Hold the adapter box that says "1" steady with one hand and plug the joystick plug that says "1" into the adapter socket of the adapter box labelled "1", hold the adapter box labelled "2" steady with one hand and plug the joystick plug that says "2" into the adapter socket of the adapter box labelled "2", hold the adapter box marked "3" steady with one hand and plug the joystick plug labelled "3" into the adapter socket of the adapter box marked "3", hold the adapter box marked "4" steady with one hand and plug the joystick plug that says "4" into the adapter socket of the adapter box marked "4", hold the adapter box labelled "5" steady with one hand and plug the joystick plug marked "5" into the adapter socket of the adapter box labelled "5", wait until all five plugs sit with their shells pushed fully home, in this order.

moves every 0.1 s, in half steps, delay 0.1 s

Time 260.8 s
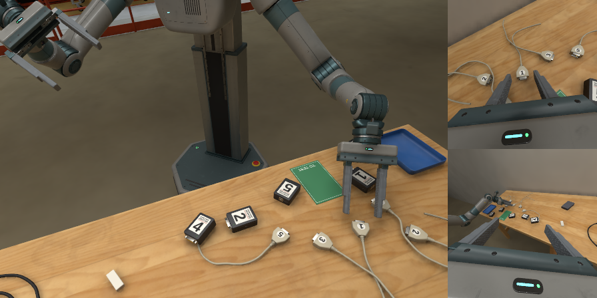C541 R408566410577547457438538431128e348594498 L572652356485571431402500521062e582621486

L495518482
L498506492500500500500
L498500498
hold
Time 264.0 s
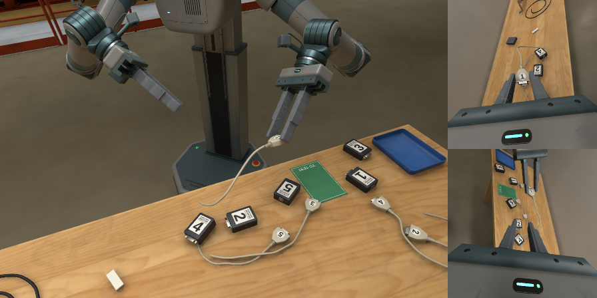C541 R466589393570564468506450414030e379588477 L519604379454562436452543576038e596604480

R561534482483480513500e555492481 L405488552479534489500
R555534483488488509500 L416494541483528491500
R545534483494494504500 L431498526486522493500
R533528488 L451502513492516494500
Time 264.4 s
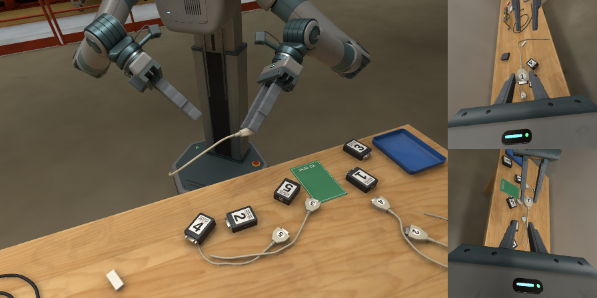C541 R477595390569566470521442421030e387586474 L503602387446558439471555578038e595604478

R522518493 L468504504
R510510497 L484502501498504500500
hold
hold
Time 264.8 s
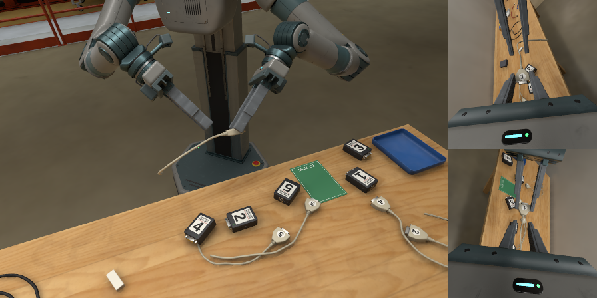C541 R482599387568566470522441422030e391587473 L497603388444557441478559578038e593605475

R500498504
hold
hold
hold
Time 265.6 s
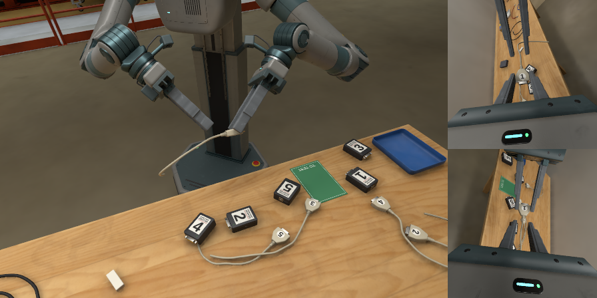C541 R482599388568566469522441422030e391587473 L496603388443557441477559578038e593605475

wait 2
R502500502
R506504500
R514512495
R519518491498498500500
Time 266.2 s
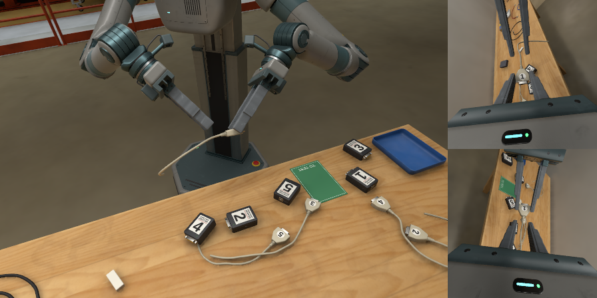C541 R482599388568566469522441422030e391587473 L496603388443557440477559578038e593605475

R525522488
R529524488498500502500
R525524490
R522518493
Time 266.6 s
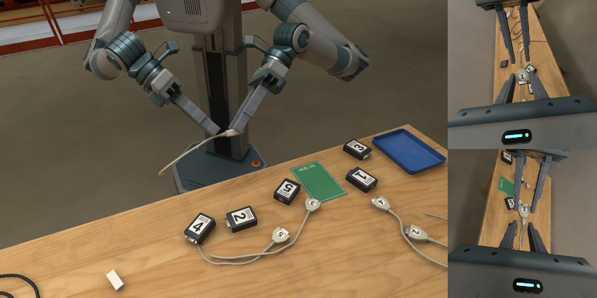C541 R486603385568566470523441422030e395587472 L497603388443557440477559578038e593605475

R514512495500500500500
R508506498
hold
hold
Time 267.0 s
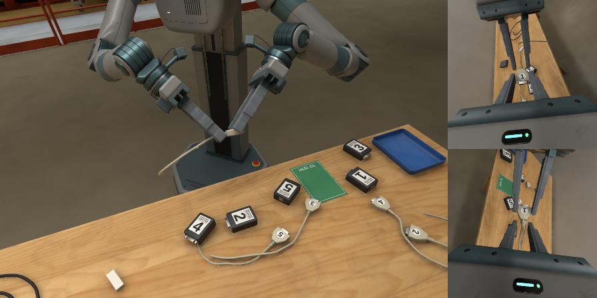C541 R489606384568567470523441422030e398587472 L496603388443557440477559578038e593605475

hold
R500496504500500500470
hold
hold
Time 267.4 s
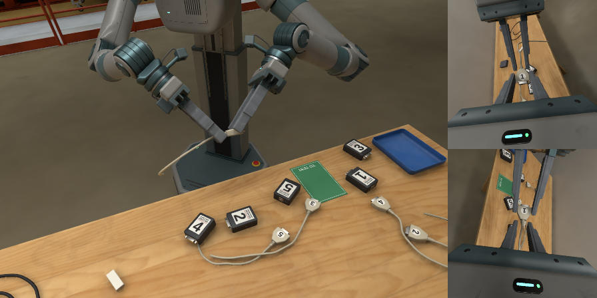C541 R489606384568567470523441422011e398587472 L496603388443557440477559578038e593605475

L498498504
hold
hold
L498498504500500500524
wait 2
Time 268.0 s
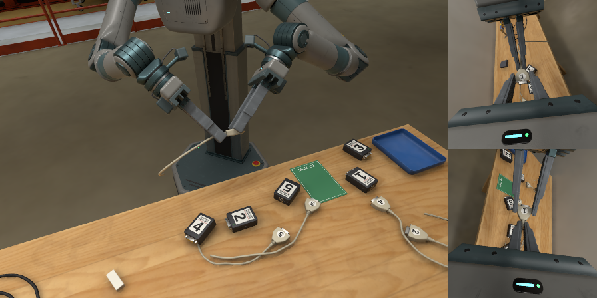C541 R489606384568567470523441422007e398587472 L496603388443557440477559578046e593605475

hold
L502494504
L507490510
L517482519
L530474530
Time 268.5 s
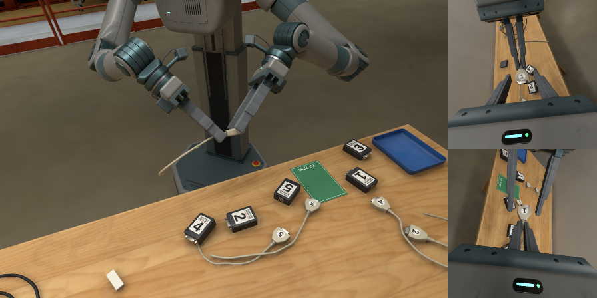C541 R489606384568567470523441422007e398587472 L497603388443557440477558578062e593605476

L549468541500500498500
L567464548500502496500
L581474545497502488510
L588492537497504480500
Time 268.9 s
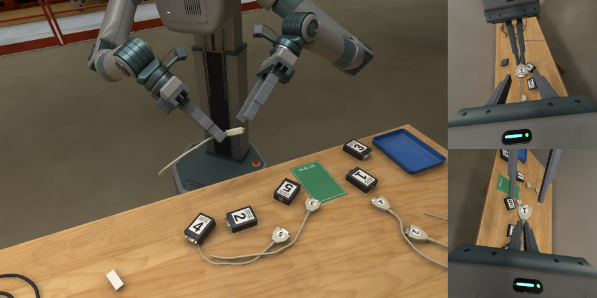C541 R489606384568567470523441422007e398587472 L504598394444557440477559578062e598602482

R498498502502504498500 L588514525494506472500
R498498502506508494500 L585534511494510462500
R500498502513512487500 L582548501495512456500
R500496502519518483500 L580552497495512454500
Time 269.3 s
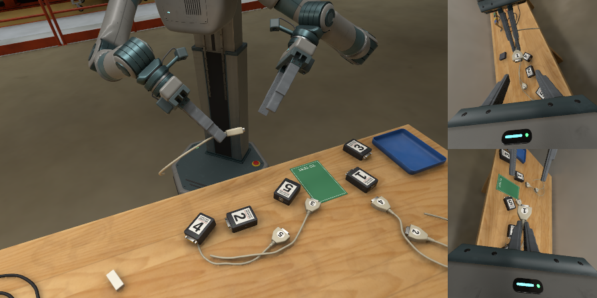C541 R489606384568566469521442421007e398587472 L518599399450563441488563577072e604598491

R502494502525522479500 L578554495497514452500
R502494504527526476500e515524509 L578554495497514452500
R502494504529526474500 L578552495499516452500
R502496504530526472500 L578554497499516454500
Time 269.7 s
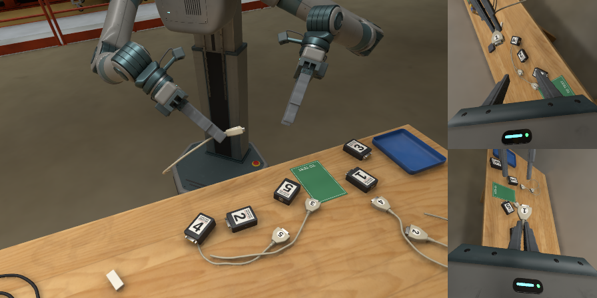C541 R490606384572563470506451413007e399590473 L531609397463573443512565575072e609592494

R500494504532526472500 L578552497501518454500
R500494504532524472500 L580554497503518454500
R500494502533524474500e496508504 L580552495505518454500
R502496502533524474500 L580552497507518453500
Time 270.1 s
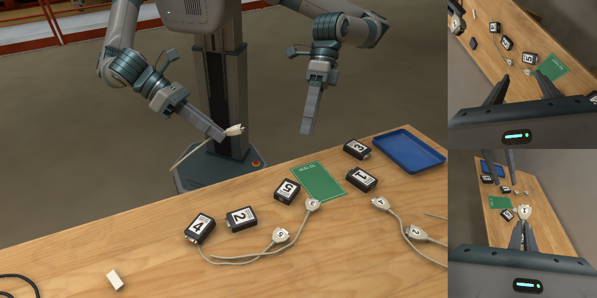C541 R490605384577557470486469406007e400595476 L545618397478581446536558573072e612586496

R500494502535524474500 L578552497507520455500
R502494504534522472500 L578550497509520455500
R500494504534520472500 L580550497510520457500
R502494504535520474500 L578550497512522457500
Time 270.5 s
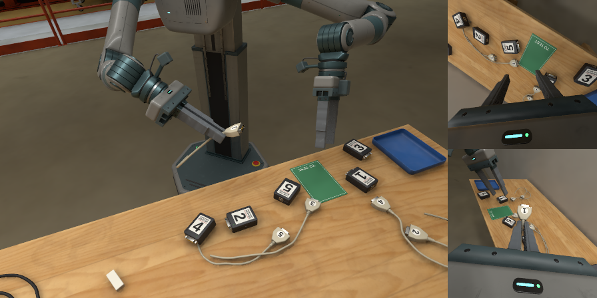C541 R490605384580551470470491405007e400597477 L558627396494587451557543570072e614580495

R500494504537520474500 L578550499514522457500
R500494504537520474500 L578548497516522457500
R500494504535518474500e496504504 L576546500516520461500e506446462
R500494504533516476500 L570540498516518465500e504448462
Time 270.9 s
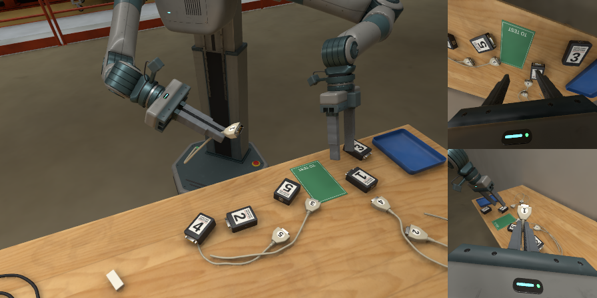C541 R491604384584545470460516410007e401600479 L571636395510590458574522564072e616573491

R500494502527512480500e492496498 L556534501512516471500e500460466
R500496502519508485500 L540522500509512477500
R500496502512506491500 L526514502505508486500
hold
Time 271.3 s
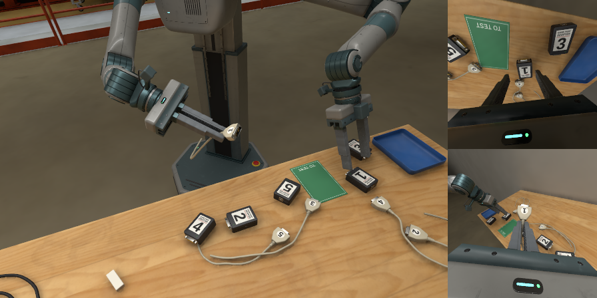C541 R491604384587539471456536418007e400600479 L581643394522591464582503557072e617566486

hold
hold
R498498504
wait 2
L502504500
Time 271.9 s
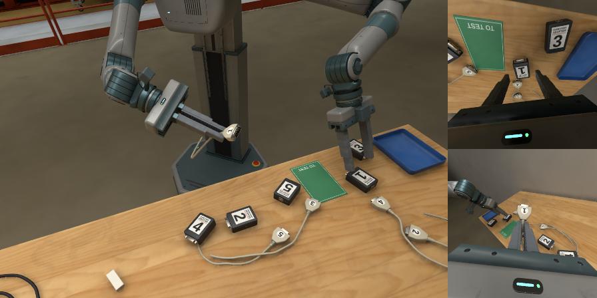C541 R491604384587539470455538419007e400601480 L583643394524590464583500556072e617565485

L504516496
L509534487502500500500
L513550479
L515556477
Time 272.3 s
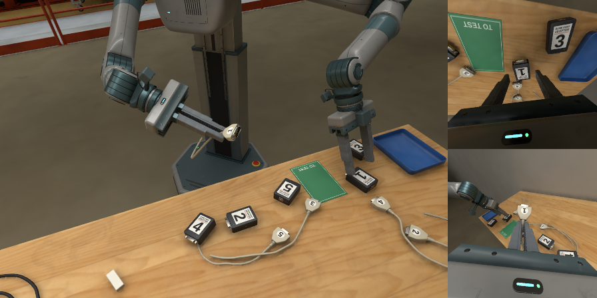C541 R491604384587539470455538419007e400601480 L584647393524591465583499556072e616565484

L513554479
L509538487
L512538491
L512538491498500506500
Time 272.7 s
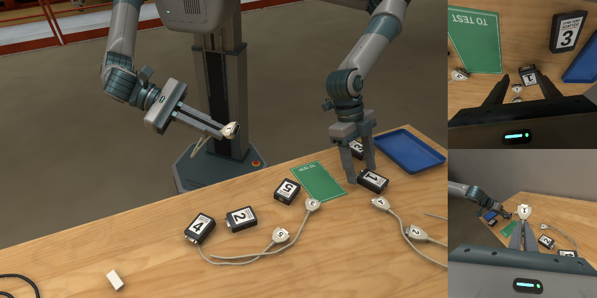C541 R490603385587538470455538419007e400601480 L585652390526590466583497556073e615560477

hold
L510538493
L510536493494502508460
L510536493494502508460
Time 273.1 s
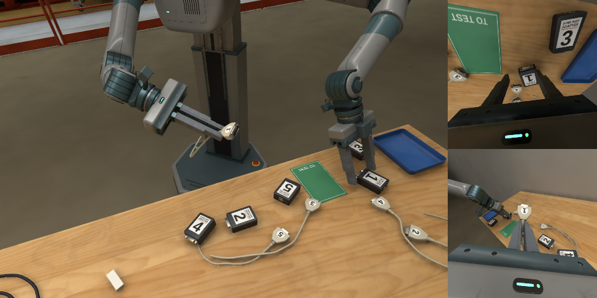C541 R490603385587538470455538419007e400600479 L585652390528591468582495557072e614558474

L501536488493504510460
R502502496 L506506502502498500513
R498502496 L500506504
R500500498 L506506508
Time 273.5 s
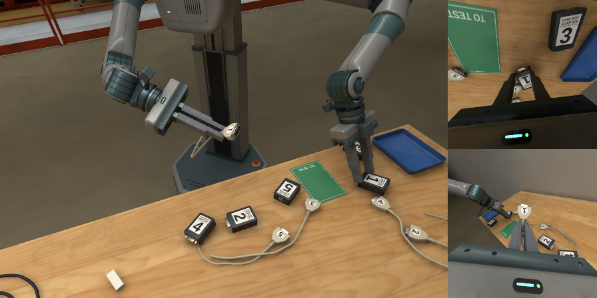C541 R491604384587539470455538419007e400600479 L586652390529590469582493557049e614557473

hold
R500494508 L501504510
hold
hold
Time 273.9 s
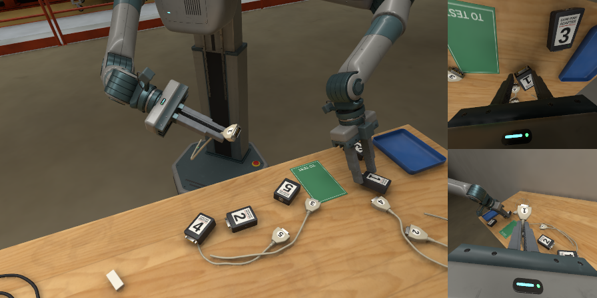C541 R491604384587539470455538419007e400601479 L587652390530590470581492558048e613557473

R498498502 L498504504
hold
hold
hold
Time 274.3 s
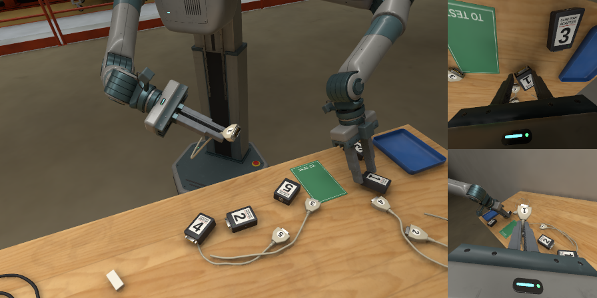C541 R491604384587539470455538419007e400601479 L587652390530590470581493558048e614557473

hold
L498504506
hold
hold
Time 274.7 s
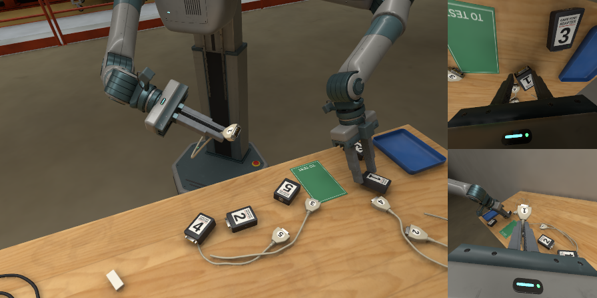C541 R491604384587539470455538419007e400601480 L587652390530590470581493558049e614557473

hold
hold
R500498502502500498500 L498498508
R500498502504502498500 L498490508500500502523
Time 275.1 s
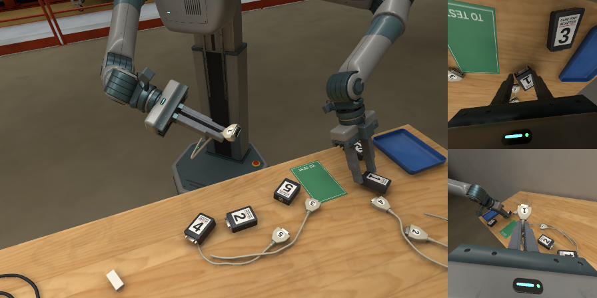C541 R491604384587539470455538419007e400601479 L587652390530590470581493558048e614557473

R500498502508504496500 L496480508500498504500
R498496504512504491500 L498470508502496508500
R498496506513506489500 L500464506505490512500
R498496504517506487500 L504468504509486517500
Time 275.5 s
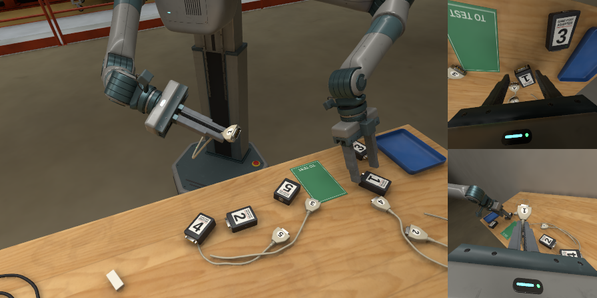C541 R491604384588537470455544422007e400601480 L587649391528592471580494559071e614560476

R500496504519508487500 L510474497511480521500
R500496502519508487500 L512480497513476523500
R500496504519506487500 L512484495513476523500
R500496504515506489500 L510484497513478521500
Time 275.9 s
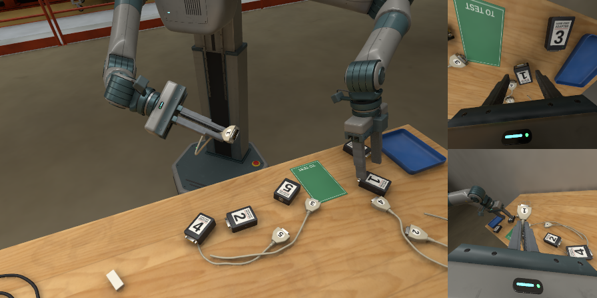C541 R491604384589534470456555429007e401602480 L589646390519596480574500568071e615561478

R500496504512504491500 L508488498511482515500
R500498504508502494500 L506490500507488512500
hold
hold
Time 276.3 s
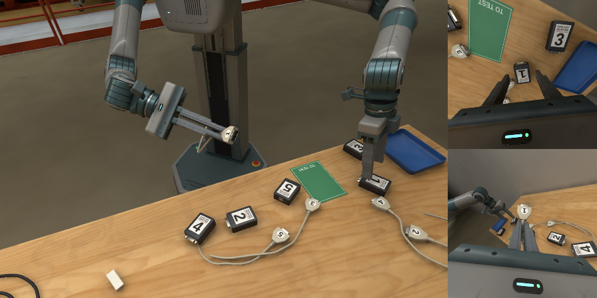C541 R491603384590532471457562434007e401603481 L590644389512598487567502575071e614560476

hold
hold
R498496502 L500506502502500498500
L502518500
L504536496
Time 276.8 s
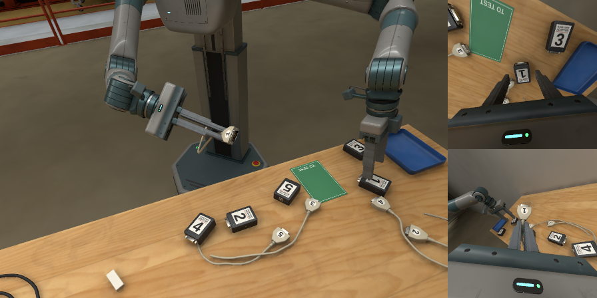C541 R491603384590531471457562435007e402603481 L590644389511599487566502575071e614560475

L506552494502500498500
L508558494e476418431
L510552495500500498500e463392412
L508536498500500498500e461402422
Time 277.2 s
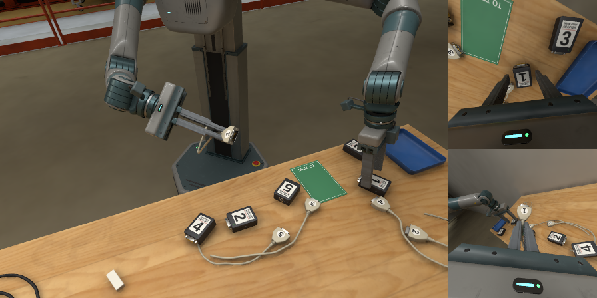C541 R491603384590532471457562435007e402603481 L591652388513599489566500575071e612553469

L506522502
hold
hold
hold
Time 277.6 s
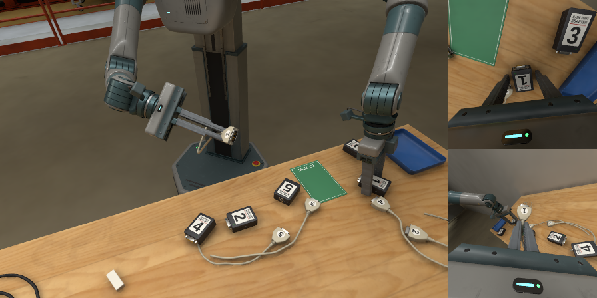C541 R491603384590531471457562435007e402603481 L592658387514598489566499575071e607541459

L500496506500500500460
L500496504500500500460
L498494504500500500460
L500494504500500500490
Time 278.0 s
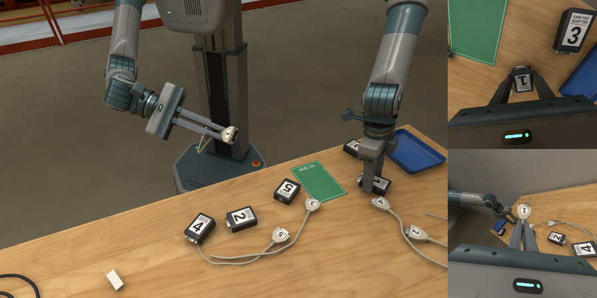C541 R491603384590531471457562434007e402603481 L592658387513598489566499575049e607541459

R500498504502502500500 L500494504500500500490
R500496506504502498500 L500488504500500500490
R499496510508502496500 L498478506
R499492516516504491500 L496462504498500502500e529564552
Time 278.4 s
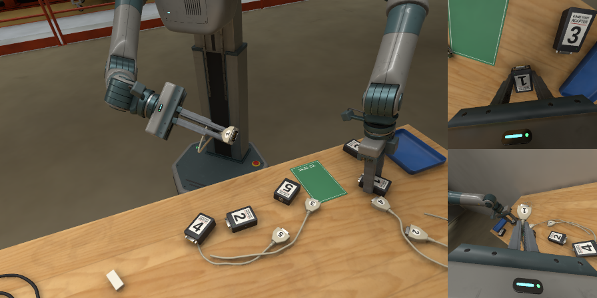C541 R491603384590531471457564436007e401603481 L592658386513599489566499575049e607541459

R499490522523506485500 L490446505496500504500e534598572
R502488528531508480500 L482430503493500512500e531608580
R502488532537510476500 L472416502491502519500
R500486532539510474500 L458408498486502529500
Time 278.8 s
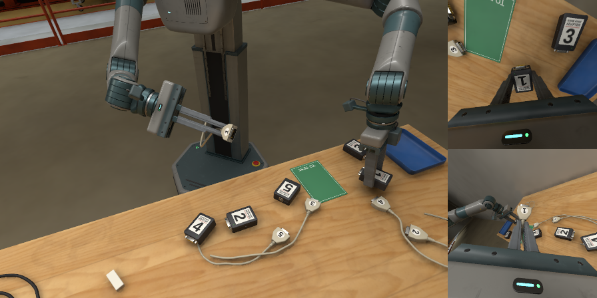C541 R492602387592528472461575447007e401606483 L590649386509599487566504575049e612555470

R500486534541510474500 L442404493484504537500
R500486534541508474500e511530523 L423406490480504541500
R502486534543506475500e513528523 L407412487481504543500
R502486534543506475500 L389420485481504545500
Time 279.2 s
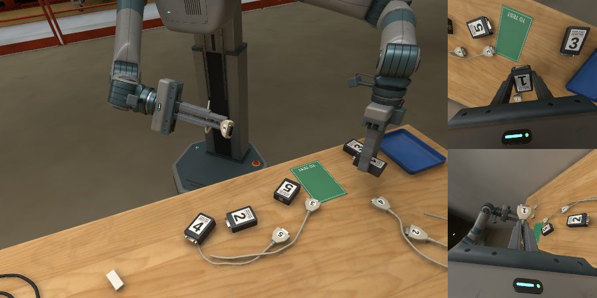C541 R492600392594521472471590468007e401611487 L580634385489597478565524572049e614567480

R500486534543506475500 L373428483481504547500
R500486534543504473500 L363434482481504547500
R500486534543504473500 L357440482481504547500
R500484534543502473500 L357448482481504547500
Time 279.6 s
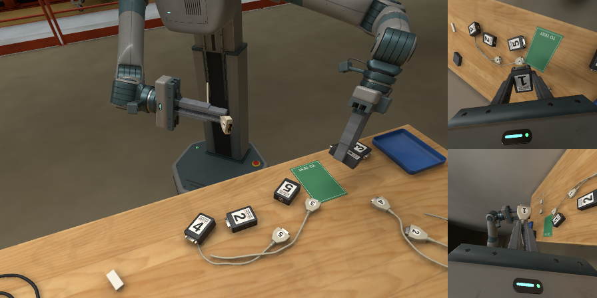C541 R492598397595514473484598493007e403616492 L559623381464588468557548567049e613574483

R500486536543502475500 L359458484481504547500
R500486536543500475500 L363466484481506547500e476552493
R502486536543500475500 L367472486481506547500
R502486532541500476500 L369474486481506549500
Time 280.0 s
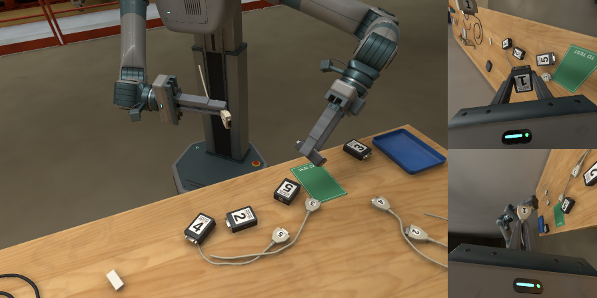C541 R492596403597507475498598518007e404620496 L536617378443572461543567560049e610581482

R502488528541500478500 L371476488483504549500
R505494516535498480500 L373476489483504547500
R510500501527498484500e500498496 L381476495484504543500
R515508483517498489500e503486484 L398476504486504535500
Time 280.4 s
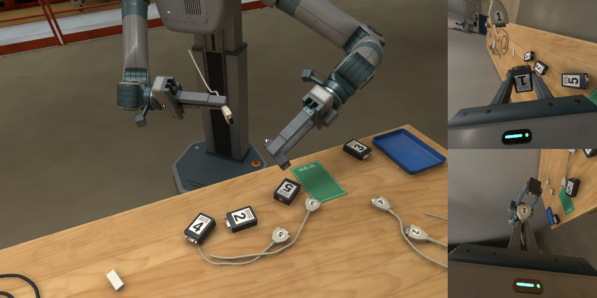C541 R493595406597500476510591540007e405624500 L516613375425550456525582551049e603593480

R518512471512500493500 L421478513490504527500
R516512471506500498500 L447482517493502516500
R513508479e505480478 L469486520
R507504488e497486484
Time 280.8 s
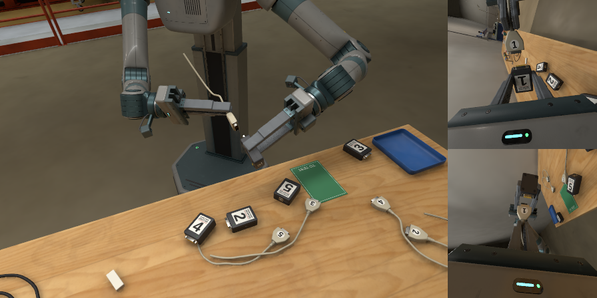C541 R496597402597498476513588546007e407621497 L503610376418536455513588546049e596604481

hold
hold
hold
hold
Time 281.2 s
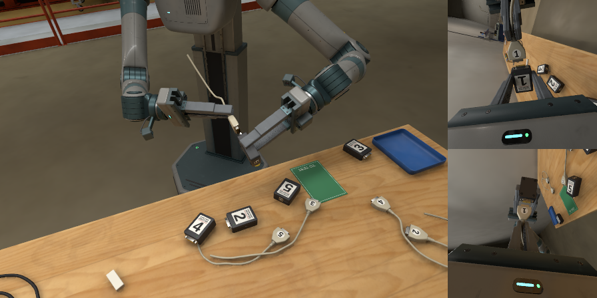C541 R496598400597498476513588546007e406620495 L502610377418535455513588546049e596605481

hold
hold
R500498502
R500500498500498498500
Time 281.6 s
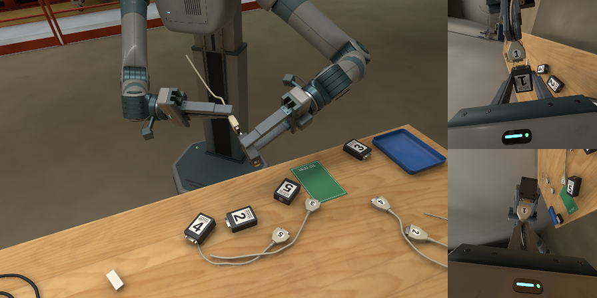C541 R496598400597499476513588546007e406620495 L502610377418535455513588546049e596605481

R502504496502496498500
R504506494502496498500
R504506492
R504502494502498500500e497484484 L498496504
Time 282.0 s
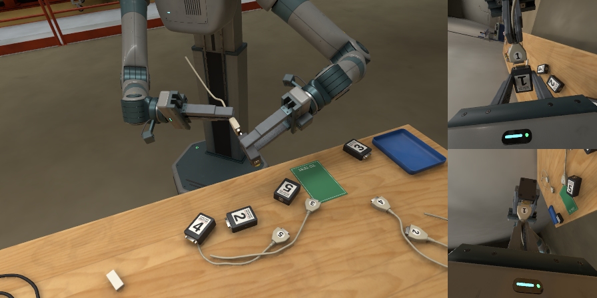C541 R497599399598498478513587547007e407619494 L502610377418535455513588546049e596605481

R504500494e491484484 L498496506500502500500
R504502496e487484485 L496496508
R502502494 L496494508500502502500
R502502494500502502500 L495494510
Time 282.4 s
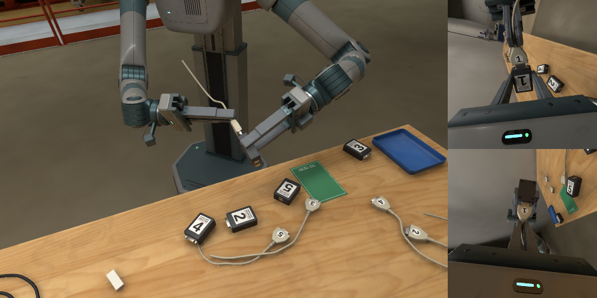C541 R498600398598498479512587548007e406617492 L502610377418535456513588546049e596605481

R504502492 L493492512500504502500
R504504492500504502500 L493492516
R505506490 L491492519
R505506488 L489492519500506502500
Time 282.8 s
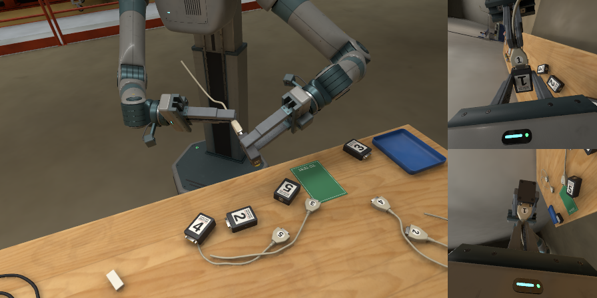C541 R498600397598498479512587548007e405616491 L502609377418535455513588546049e596605481

R505508486 L489490519
R507508484500506502500 L487490521
hold
R507508486
